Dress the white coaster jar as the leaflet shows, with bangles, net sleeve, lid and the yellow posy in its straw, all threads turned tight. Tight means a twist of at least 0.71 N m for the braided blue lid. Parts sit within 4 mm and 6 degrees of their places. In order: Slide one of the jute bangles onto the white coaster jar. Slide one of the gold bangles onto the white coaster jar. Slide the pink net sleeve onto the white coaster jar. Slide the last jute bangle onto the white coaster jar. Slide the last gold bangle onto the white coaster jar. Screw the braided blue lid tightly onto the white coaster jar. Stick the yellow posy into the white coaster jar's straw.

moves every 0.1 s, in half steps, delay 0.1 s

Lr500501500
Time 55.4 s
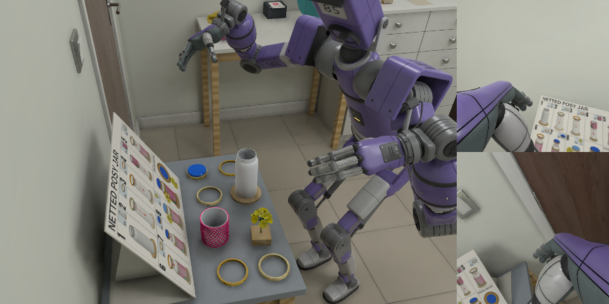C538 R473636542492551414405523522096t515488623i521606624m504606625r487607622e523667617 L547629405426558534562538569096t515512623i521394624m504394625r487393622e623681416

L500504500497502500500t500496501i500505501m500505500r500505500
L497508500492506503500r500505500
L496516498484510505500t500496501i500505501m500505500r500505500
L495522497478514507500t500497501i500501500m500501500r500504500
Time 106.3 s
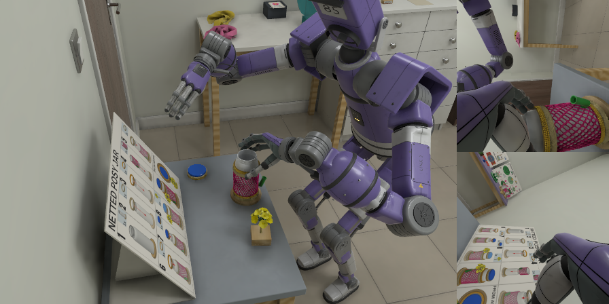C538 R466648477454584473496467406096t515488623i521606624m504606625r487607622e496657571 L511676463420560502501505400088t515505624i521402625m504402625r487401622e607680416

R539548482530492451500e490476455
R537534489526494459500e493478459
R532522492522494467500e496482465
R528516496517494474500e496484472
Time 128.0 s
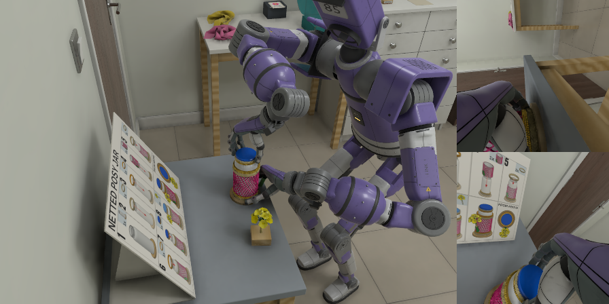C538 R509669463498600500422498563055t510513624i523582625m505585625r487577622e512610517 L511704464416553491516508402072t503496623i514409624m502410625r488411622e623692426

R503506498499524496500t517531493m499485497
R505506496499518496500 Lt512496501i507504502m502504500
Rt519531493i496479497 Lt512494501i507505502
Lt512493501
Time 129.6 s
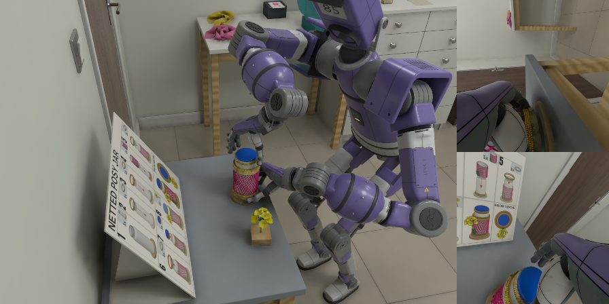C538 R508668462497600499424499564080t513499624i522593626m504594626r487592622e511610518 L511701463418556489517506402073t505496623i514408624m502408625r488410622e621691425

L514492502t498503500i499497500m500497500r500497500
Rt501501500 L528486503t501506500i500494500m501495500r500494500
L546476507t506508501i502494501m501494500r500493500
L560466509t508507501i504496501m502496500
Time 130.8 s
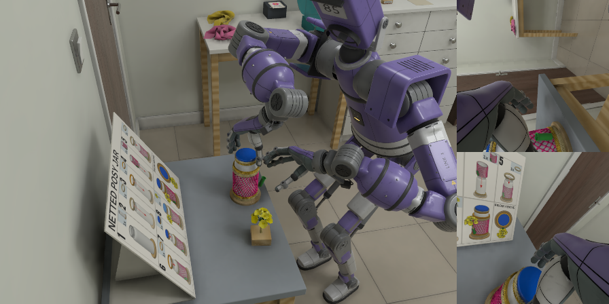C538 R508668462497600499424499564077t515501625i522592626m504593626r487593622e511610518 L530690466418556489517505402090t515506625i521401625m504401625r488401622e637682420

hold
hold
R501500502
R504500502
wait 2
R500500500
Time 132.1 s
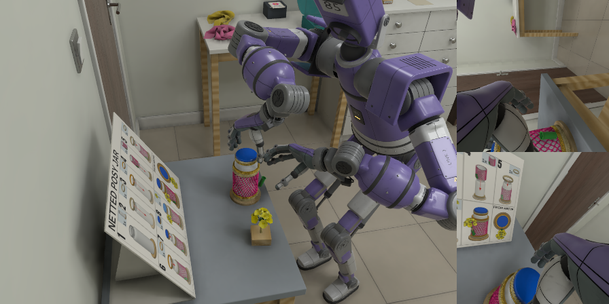C538 R509664463497600499424499564077t515501625i522592626m504593626r487593622e511607518 L530685466418556489517505402090t515506625i521401625m504401625r488401622e637672416

R500446500e507454502 L500448500501500502500e498432484
R500448500e507454502 L500450500e497436487
R500462500e506462501 L500460500e499448493
R500462500e506464501 L500460500e499450496
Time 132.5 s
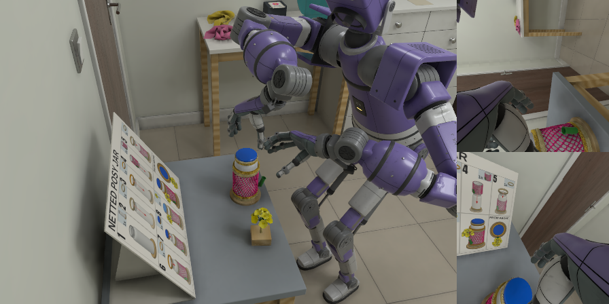C538 R509652463497600499424499564077t515501625i522592626m504593626r487593622e513598519 L530674466417555489517506402090t515506625i521401625m504401625r488401622e636659414

R500460500e506462501 L500460500e499448496
R500458500e507460502 L500458500e499446496
R500462500e507462502 L500460500e499446496
R500468500e506466501 L501468502e500448497
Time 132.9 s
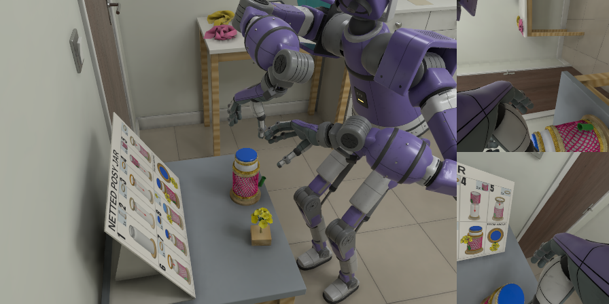C538 R509644463497600499424499564077t515501625i522592626m504593626r487593622e514589519 L530665466417555489517506402090t515506625i521401625m504401625r488401622e636647413

R500484500e504478499 L501484502e502458499
R500498500 L500498500500500497500e502478499
hold
hold
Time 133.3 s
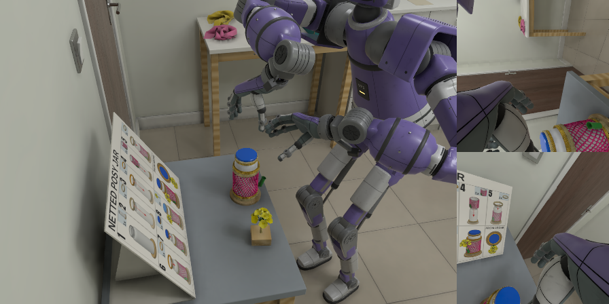C538 R509641463497600499424499564077t515501625i522592626m504593626r487593622e515587519 L530663466418556489517506402090t515506625i521401625m504401625r488401622e637642413

R500498500
hold
hold
Lt500501500i499498500m500511500r500506500
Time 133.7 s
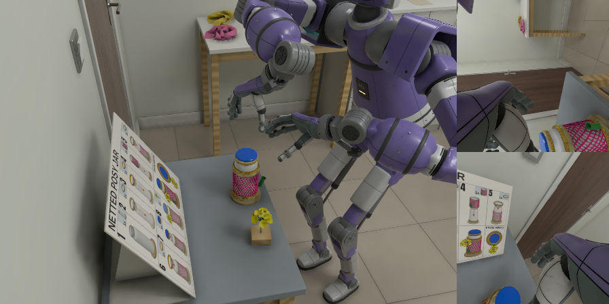C538 R509641463497600499424499564077t515501625i522592626m504593626r487593622e515587519 L530662466418556489517506402090t515506625i521401625m504401625r488401622e637642412

Lt500503499i496496499m501537486r500530495
Lt500505499i495495499m502551464r501553474
Lt500505498i495496498m502538456r502549450
Lt500504499i498497499m502518468r502527455
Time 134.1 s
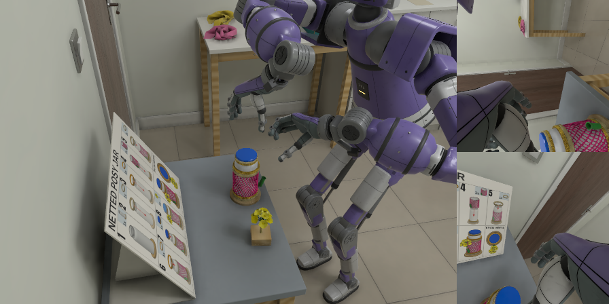C538 R509641463497600499424499564077t515501625i522592626m504593626r487593622e515587519 L530662466418556489517506402071t515510624i516396624m505452592r489454595e637642412

Lr501507475
Lm500502493r501501493
Lm500500495r500500495
L500502497503498500500t500491502i499505502r500499496
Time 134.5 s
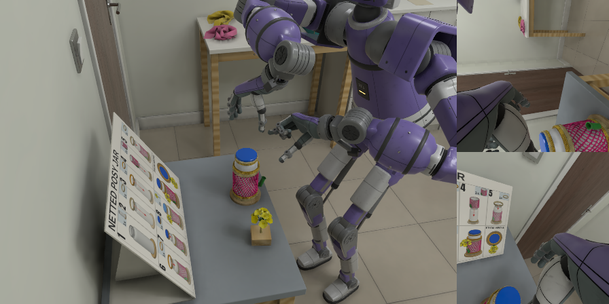C538 R509641463497600499424499564077t515501625i522592626m504593626r487593622e515587519 L530662466418556489517506402072t515512623i515394624m506456576r490461569e637642412

L501506492507494499500t500488502i499510502m500500499r500499497
L503510485513490500500t500489501i500511501
L503512478522484498500t500489499i500512500
L505514473530476499500t500491500i500511500
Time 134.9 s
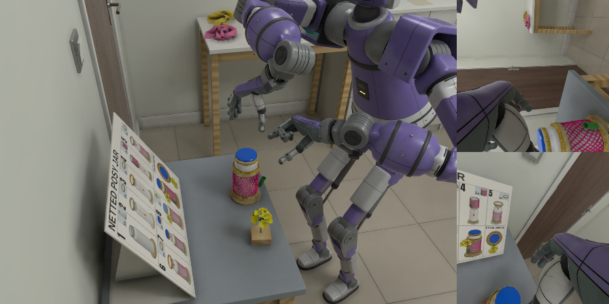C538 R509641463497600499424499564077t515501625i522592626m504593626r487593622e515587519 L531664463419558488524515404052t515499625i515407625m506456575r490460566e640641413

L506516472538470500500t500489500i500512500
L508516471546464500500t500487500i500512500
L508514468550462499500t500489500i500512500
L508514468552460498500t500490500i500511500
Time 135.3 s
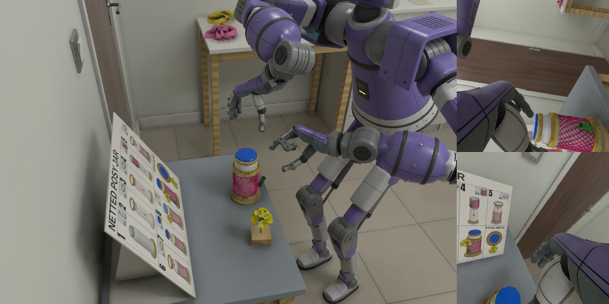C538 R509641463497600499424499564077t515501625i522592626m504593626r487593622e515587519 L532668456423562488547544423030t515484625i515422625m506456575r490460566e650645419

L509514470553458499500t500492500i500505500
L511516469553458499500t500498500i500504500
L511516466553458499500t500497500e533582614
L508516465553458499500t500498499i500505499m500500499r500500499e520580622
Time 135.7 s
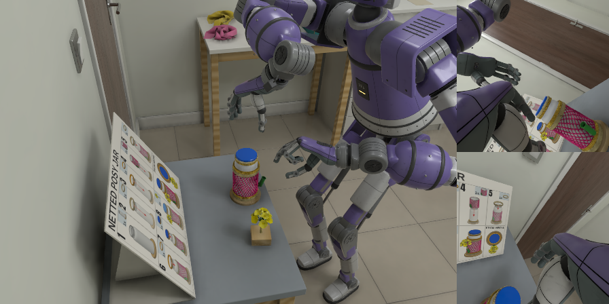C538 R509641463497600499424499564077t515501625i522592626m504593626r487593622e515587519 L535671450426567491565567463021t515478625i515429626m506456574r490460566e659661439

L508516465553460499500t500498500i500502500m500500499r500500499e504572624
L507518464554460498500t500497499i500503499e489564625
L507520464556458499500t500500501i500499500m500500501r500500501e475558624
L505520461554458498500t500501500m500500501r500500501e462550617
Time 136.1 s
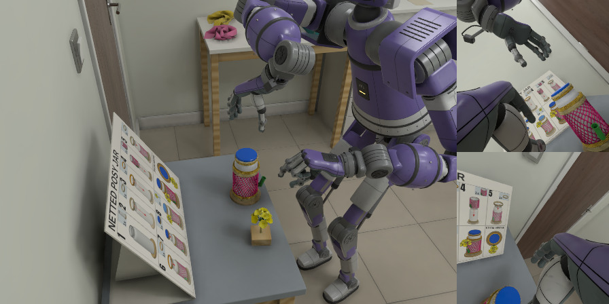C538 R509641463497600499424499564077t515501625i522592626m504593626r487593622e515587519 L536675442429570497569571511017t515475624i515431625m506457574r490460566e657674464

L505522458554460498500t500501500e452540601
L503522455554460498500e454528571
L501526453554460498500e459520545
L500526452554460498500e458516528
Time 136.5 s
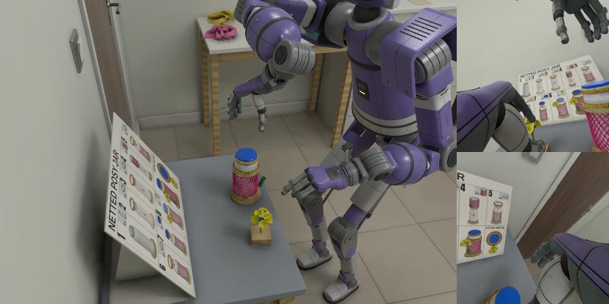C538 R509641463497600499424499564077t515501625i522592626m504593626r487593622e515587519 L537680433429570505560556558018t515476624i515430625m506457574r490460566e648681479

L497526451554460498500e456516515
L494528451553462499500e455514505
L493526455550464499500e456512496
L493524462544468498500e461510490
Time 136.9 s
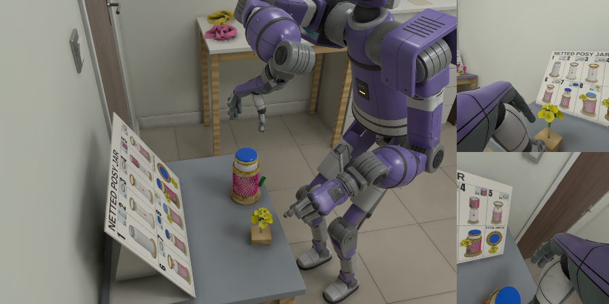C538 R509641463497600499424499564077t515501625i522592626m504593626r487593622e515587519 L536686423427567513540526588018t515476624i515430625m506457574r490460566e639683480

L492518471536472497500e467508488
L491512479527480499500e474506487
L493508488517486499500e484502490
L497506492513490497500e491502492
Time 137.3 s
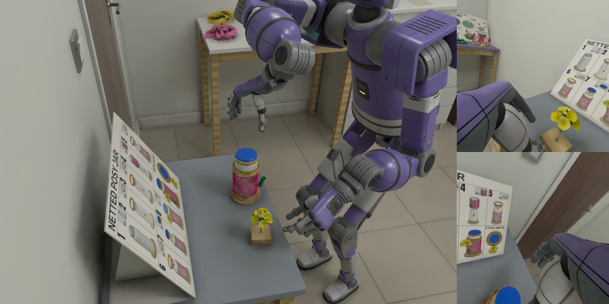C538 R509641463497600499424499564077t515501625i522592626m504593626r487593622e515587519 L535689418425565515525506597018t515476624i515430625m506457574r490460566e634685478

L496502498510492500500e494500492
L497502500507496499500
L498502501504498499500
L500500500
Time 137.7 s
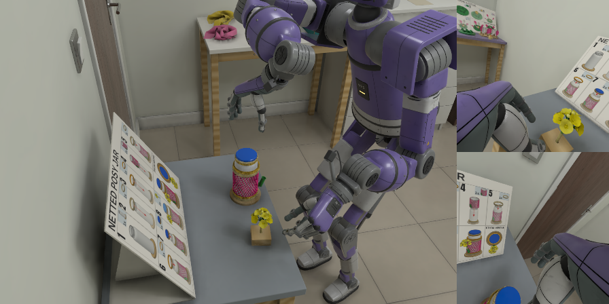C538 R509641463497600499424499564077t515501625i522592626m504593626r487593622e515587519 L534689418425565516521500598018t515476624i515430625m506457574r490460566e633685477

hold
hold
L487504503e501500489
L472508507498500501500t500498500i500501500e498500478
L462512507t500495500i500503500e491500476
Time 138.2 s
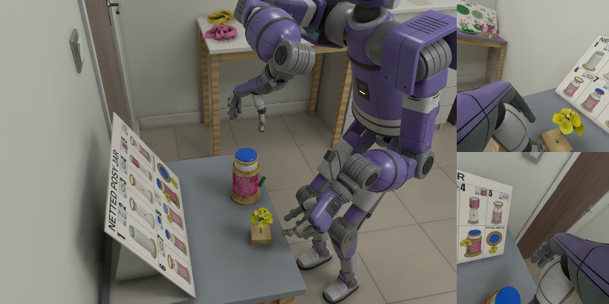C538 R509641463497600499424499564077t515501625i522592626m504593626r487593622e515587519 L532690418425564516521500598018t515476624i515430625m506457574r490460566e632685474

L461514508e487500477
L465512507i500504500e489498476
L471510505t500501500i500499500e492498473
L475508504t500497499i500503499m500500498r500500498e493498478
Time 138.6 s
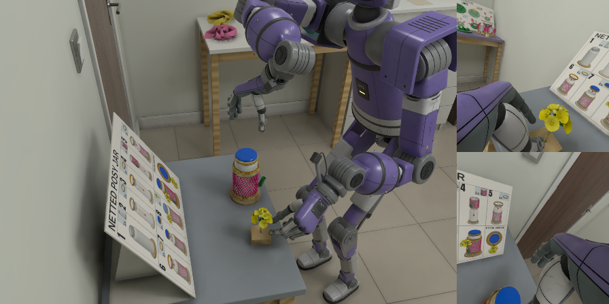C538 R509641463497600499424499564077t515501625i522592626m504593626r487593622e515587519 L525692420425564516521501598012t515472624i515433625m506457574r490460566e630685469

L478508505t500499500i500501500m500499500r500500499e490498485
L481506505m500500499e492498486
L485506504t500498500i500502500m500500498r500500499e494498487
L491502502t500497499m500500497r500500497
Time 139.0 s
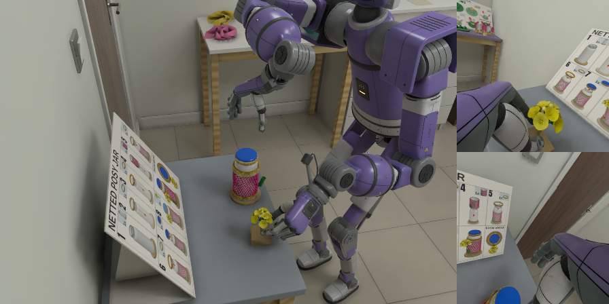C538 R509641463497600499424499564077t515501625i522592626m504593626r487593622e515587519 L520694421425564516521501598011t515471624i516434625m506456573r490460565e628684466

Lt500501500i500499500m500500502r500500501
Lt500498500i500502500m500500501r500500501
Lt500501501i499500501m500500503r500500503
Lt500497501i500503501r500500501
Lt500497500i500504500
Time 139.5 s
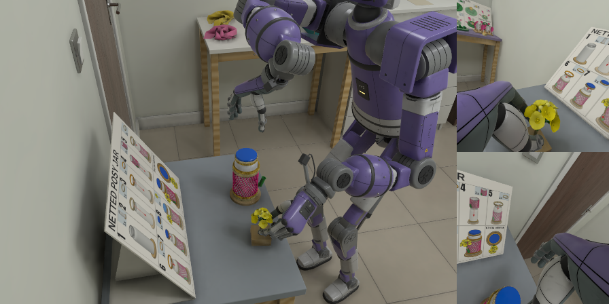C538 R509641463497600499424499564077t515501625i522592626m504593626r487593622e515587519 L519694421425564516521501598008t515469624i515435626m506456574r490460566e628684466

Lt500495500i501506500
Lt500495500i501506500
Li501505500
Lt500496500i500506500
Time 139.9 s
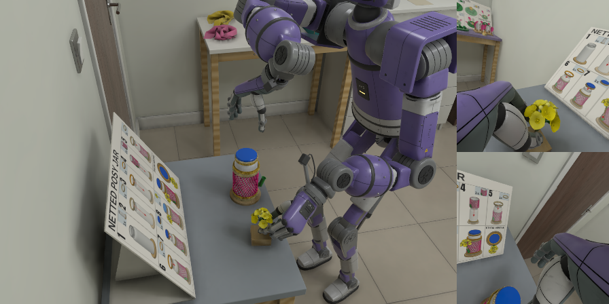C538 R509641463497600499424499564077t515501625i522592626m504593626r487593622e515587519 L519694421425564516521501598000t515464624i516442626m506456575r490460566e628684466

Lt500495500i500506500
Lt500498500
Lt500496498i501505497m500500498r500500499
Lt500495498i501505498m500500497r500500497
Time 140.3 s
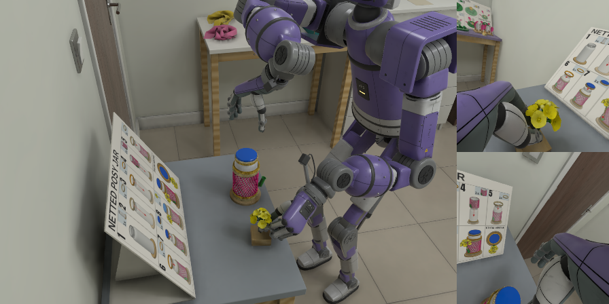C538 R509641463497600499424499564077t515501625i522592626m504593626r487593622e515587519 L519694421425564516521501598000t515463625i516445626m506456575r490460566e628684466

Lt500491498i501507498m500500497
Lm500500497r500500497
hold
Lm500500497r500499498
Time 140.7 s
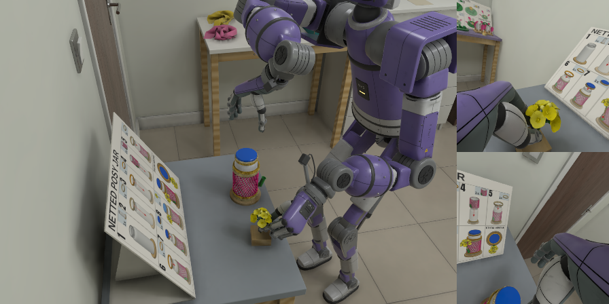C538 R509641463497600499424499564077t515501625i522592626m504593626r487593622e515587519 L519694421425564516521501598000t515461625i516445626m506456571r490460562e628684466

hold
Le513492472
Le525482442
Le527476428
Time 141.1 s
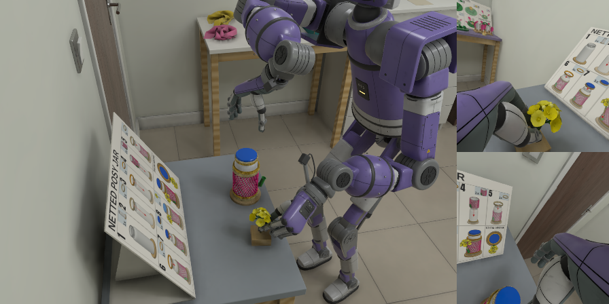C538 R509641463497600499424499564077t515501625i522592626m504593626r487593622e515587519 L519694421425564516521501598000t515461625i516446626m506456568r490459561e631682460

Le523472429
Le520468431
Le514464430
L500496500e508468443
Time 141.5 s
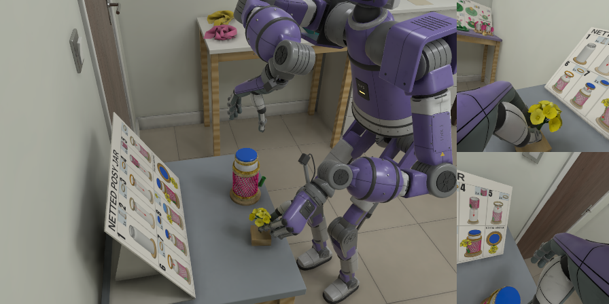C538 R509641463497600499424499564077t515501625i522592626m504593626r487593622e515587519 L519694421425564515521501598000t515461625i516446626m506456568r490459561e635676445

L500486500e503478462
L500474500
L500468500
L500472503
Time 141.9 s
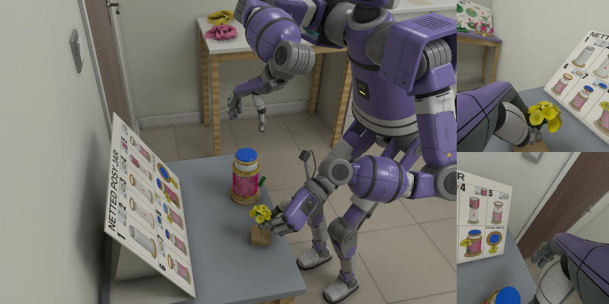C538 R509641463497600499424499564077t515501625i522592626m504593626r487593622e515587519 L520690421425564516521500598000t515461625i516446626m506456568r490459561e635673440

L502480509500496503500
L507488525501490504500
L516488549499482508500
L520486571498474514500e504544596
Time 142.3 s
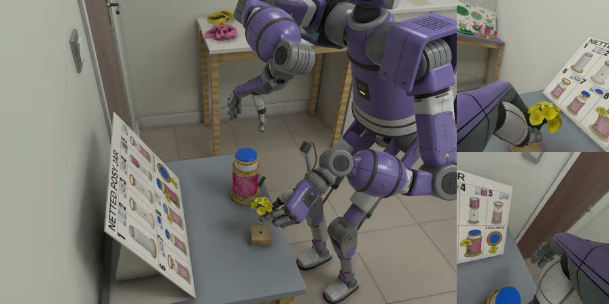C538 R509641463497600499424499564077t515501625i522592626m504593626r487593622e515587519 L521686426422562510514501599000t515461625i516446626m506456568r490459561e635676446

L526482591502466522500e504546632
L528478603503464526500e507538647
L526478614501468527500e506520615
L521480614500474526500e503508562
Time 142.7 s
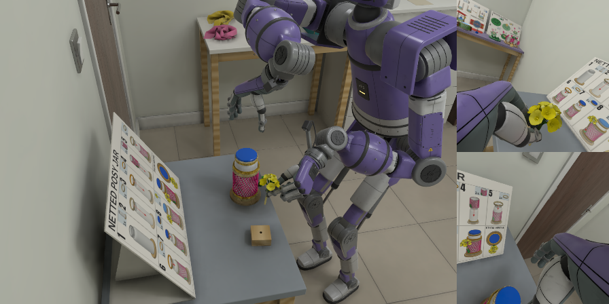C538 R509641463497600499424499564077t515501625i522592626m504593626r487593622e515587519 L526681447413548490489501599000t515461625i516446626m506456568r490459561e637684473

L518484603502482522500e495504527
L512490580502488516500e491502515
L506496556501492512500e494502518
L503500536501496507500
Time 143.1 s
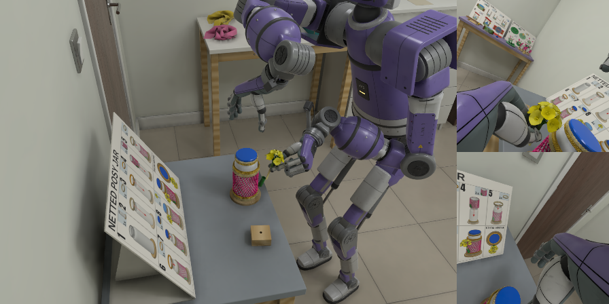C538 R509641463497600499424499564077t515501625i522592626m504593626r487593622e515586519 L529678464409536481478498598000t515461625i516446626m506456568r490459561e635684478

hold
L501502504501500502500
hold
L500500500
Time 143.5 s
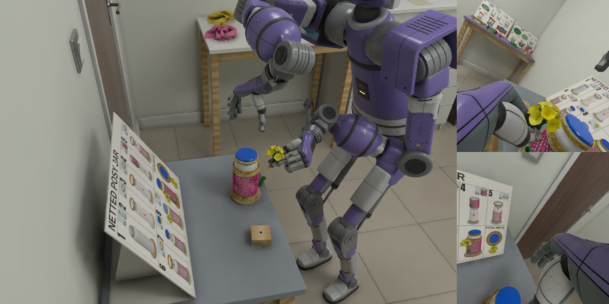C538 R509641463497600499424499564077t515501625i522592626m504593626r487593622e515587519 L529678466408534480478497597000t515461625i516446626m506456568r490459561e635684480

L499502498t502494498
L497508500500500503500
L496514501
L496514501501502502500
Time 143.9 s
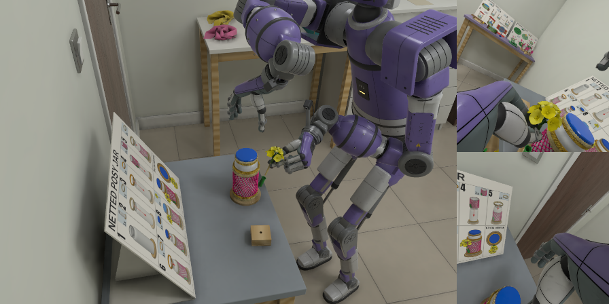C538 R509641463497600499424499564077t515501625i522592626m504593626r487593622e515587519 L529680466408533480478496597000t515461625i516446626m506456568r490459561e636684479

L496512501501502502500
L497510500
L497508500
L497508500
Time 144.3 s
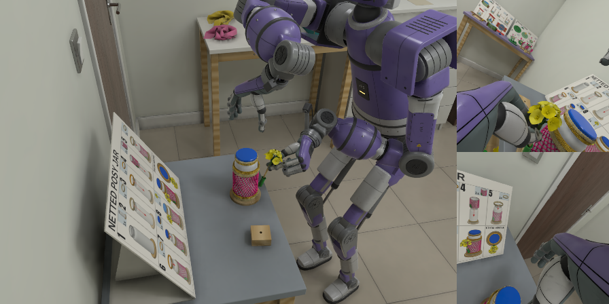C538 R509641463497600499424499564077t515501625i522592626m504593626r487593622e515587519 L528682466407533481479496598000t515461625i516446626m506456568r490459561e636684479

L497508500
hold
hold
hold
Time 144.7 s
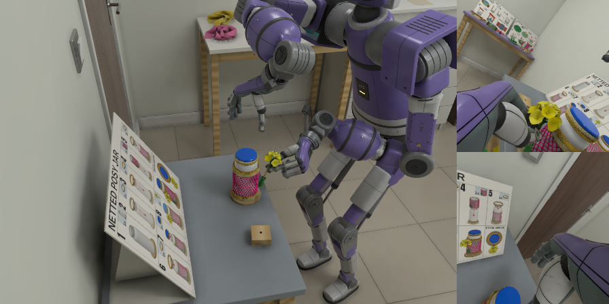C538 R509641463497600499424499564077t515501625i522592626m504593626r487593622e515587519 L528683466407533481479496598000t515461625i516446626m506456568r490459561e636684479

hold
L498504501
L497508500
L497510500
L497510500
L497510500
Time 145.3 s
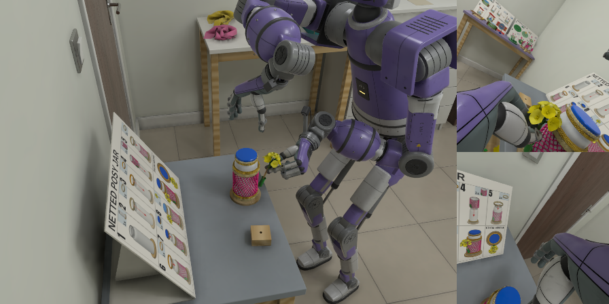C538 R509641463497600499424499564077t515501625i522592626m504593626r487593622e515587519 L527685466407533481479496598000t515461625i516446626m506456568r490459561e635684479

L496510498
L496510498
L496510501
L496510501
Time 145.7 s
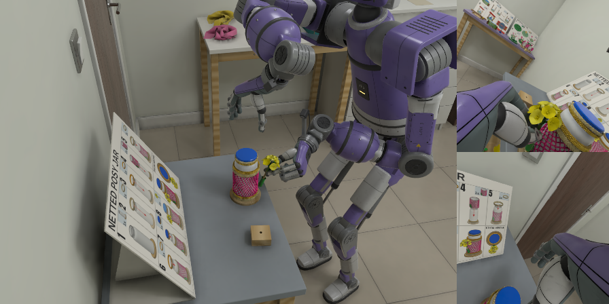C538 R509641463497600499424499564077t515501625i522592626m504593626r487593622e515587519 L526687466407533481479496598000t515461625i516446626m506456568r490459561e635684479

L497508500
hold
L500502500
hold
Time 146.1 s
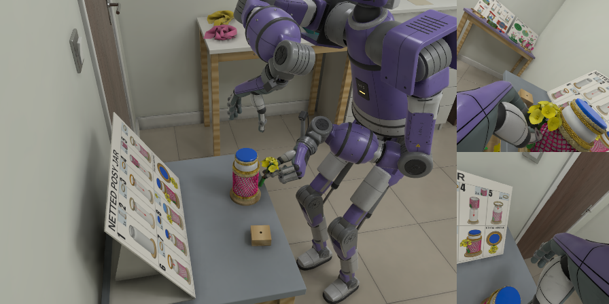C538 R509641463497600499424499564077t515501625i522592626m504593626r487593622e515587519 L526688466407533481479496598000t515461625i516446626m506456568r490459561e635684479

hold
Lt500496499i500504499
Lt500499500i500501500
Lt500501500i500499500
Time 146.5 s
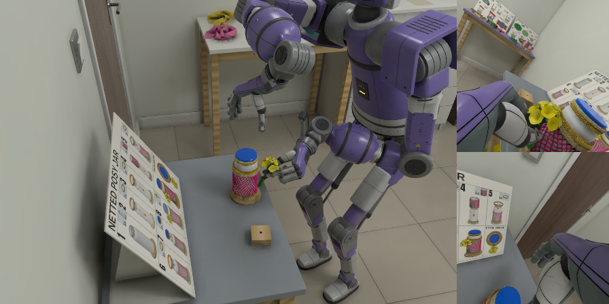C538 R509641463497600499424499564077t515501625i522592626m504593626r487593622e515587519 L526688466407533481479496598000t515461625i516446626m506456568r490459561e635684479

Lt500501500i500498500
Lt500502500i500497500
Lt500502499i499495500
Lt500506499i498488499m500500502r500500502
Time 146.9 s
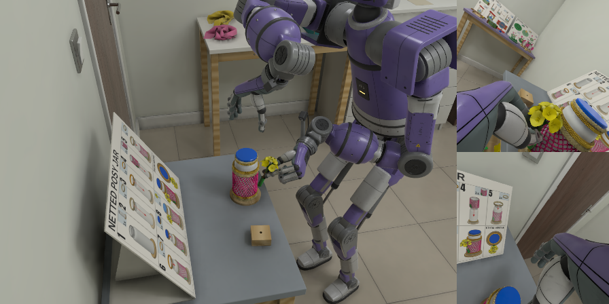C538 R509641463497600499424499564077t515501625i522592626m504593626r487593622e515587519 L526688466407533481479496598000t515464625i517447626m506456568r490459561e635684479

Lt500512499i498481498m500500504r500501503
Lt500509500i499487498m500500504r500501504
Lt500504500i500495500m500500503
Lm500500502r500500502
